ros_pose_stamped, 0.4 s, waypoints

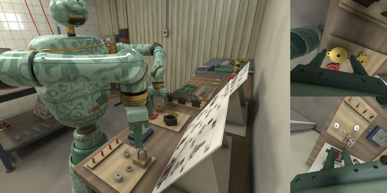R 591 -180 158, 0 0 -100, -71 70 0, 24. L 422 242 45, 0 1 -100, 99 11 0, 74. Base. Camera 811 -444 433, -53 76 -38, 83 56 -5
right_pose: {position: {x: 0.5905, y: -0.1796, z: 0.1582}, orientation: {x: -0.387, y: 0.922, z: 0.002, w: 0.001}}
right_gripper: {position: 0.0242}
left_pose: {position: {x: 0.4220, y: 0.2422, z: 0.0450}, orientation: {x: -0.666, y: -0.746, z: -0.003, w: 0.000}}
left_gripper: {position: 0.0744}
base: {forward: 0.0000, left: 0.0000, turn_left: 0.000}

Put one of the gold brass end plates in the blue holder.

right_pose: {position: {x: 0.5903, y: -0.1799, z: 0.1583}, orientation: {x: -0.387, y: 0.922, z: 0.002, w: 0.002}}
left_pose: {position: {x: 0.4334, y: 0.1716, z: 0.1064}, orientation: {x: -0.502, y: -0.865, z: -0.002, w: -0.003}}
left_gripper: {position: 0.0650}
base: {forward: 0.0000, left: 0.0002, turn_left: 0.000}
